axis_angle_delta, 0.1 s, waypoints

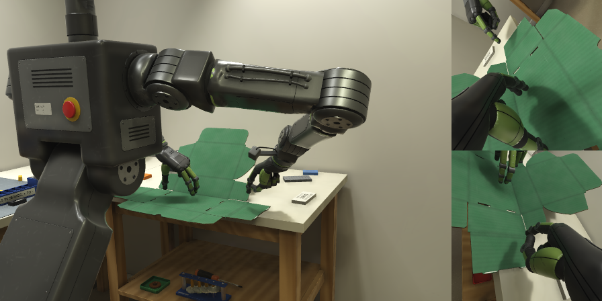R 381 -264 847, 8 10 -99, 60 79 12, 0, tips 33 78 94, 29 109 121, 5 41 64, -10 38 59, -22 38 55. L 397 36 837, 26 4 -96, -4 100 4, 94, tips 15 8 124, 24 -101 125, 6 -101 126, -10 -40 66, -21 -39 60. Base. Camera -601 -676 1184, 87 47 -18, 47 -88 -3

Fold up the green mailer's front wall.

right position: -5.0 2.0 0.0; rotation: -0.10 -0.02 -0.99 6.0; thumb: 0.0 0.0 0.0; index: 0.0 0.1 0.0; middle: 0.0 0.0 0.0; ring: 0.0 0.1 0.0; little: -0.1 -0.1 0.1
left position: 0.7 0.7 -0.5; rotation: -0.01 0.88 -0.47 8.4; gripper: 9.4; thumb: 0.1 0.0 0.0; index: 0.0 0.1 0.0; middle: 0.0 0.0 0.0; ring: 0.0 0.0 0.0; little: 0.0 0.0 0.0
base: 0.0 0.0 0.0
